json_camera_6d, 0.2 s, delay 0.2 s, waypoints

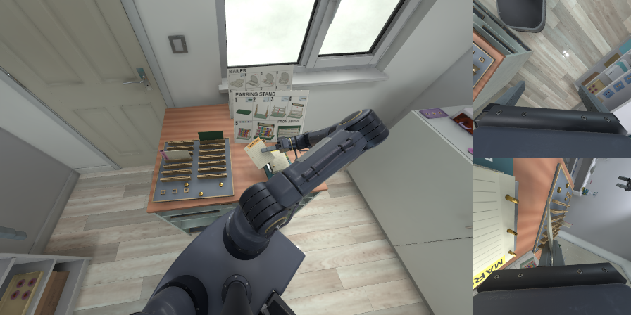R 138 -35 800, -94 22 27, -30 -12 -95, 3. L -608 240 387, 0 56 83, -69 60 -40, 110. Base. Head -46 56. Camera 756, 0 -56 -83
{"right": {"position": [0.138, -0.035, 0.800], "rotation": [0.175, 0.969, -0.175, -0.296, -0.117, -0.948], "gripper": 0.003}, "left": {"position": [-0.608, 0.240, 0.387], "rotation": [0.719, 0.574, -0.391, -0.695, 0.596, -0.403], "gripper": 0.110}, "base": [0.000, 0.000, 0.000], "head": [-0.803, 0.975]}

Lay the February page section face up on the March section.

{"right": {"position": [0.198, -0.030, 0.809], "rotation": [-0.037, 0.931, -0.364, -0.222, -0.363, -0.905], "gripper": 0.000}, "left": {"position": [-0.609, 0.240, 0.387], "rotation": [0.719, 0.575, -0.389, -0.695, 0.596, -0.403], "gripper": 0.110}, "base": [0.001, 0.000, 0.001], "head": [-0.802, 0.975]}
